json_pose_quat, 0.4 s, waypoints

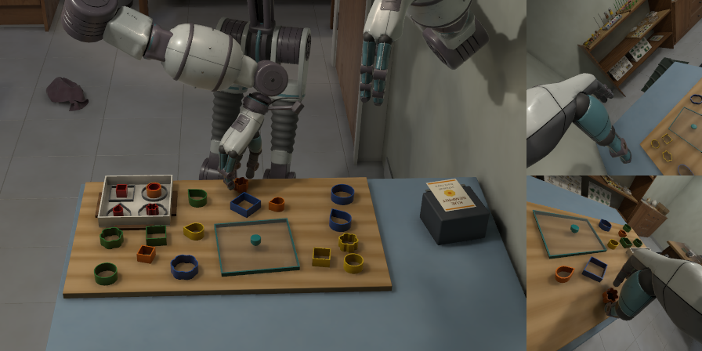R 500 109 830, 0 0 -100, 87 -49 0, 26, tips 21 26 153, 22 90 155, 9 54 93. L 714 441 1279, 0 0 -100, -100 0 0, 119, tips 21 13 152, 30 -130 154, 6 -130 154. Base. Camera 2160 613 2077, -79 -21 -58, -27 96 1
{"right": {"position": [0.500, 0.109, 0.830], "rotation": [0.000, -0.865, -0.503, -0.003], "gripper": 0.026, "thumb": [0.021, 0.026, 0.153], "index": [0.022, 0.090, 0.155], "middle": [0.009, 0.054, 0.093]}, "left": {"position": [0.714, 0.441, 1.279], "rotation": [0.000, -0.707, 0.707, 0.000], "gripper": 0.119, "thumb": [0.021, 0.013, 0.152], "index": [0.030, -0.130, 0.154], "middle": [0.006, -0.130, 0.154]}, "base": [0.000, 0.000, 0.000]}

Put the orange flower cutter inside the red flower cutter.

{"right": {"position": [0.500, 0.109, 0.826], "rotation": [0.000, -0.865, -0.503, -0.004], "gripper": 0.025, "thumb": [0.021, 0.027, 0.153], "index": [0.022, 0.089, 0.155], "middle": [0.008, 0.054, 0.092]}}
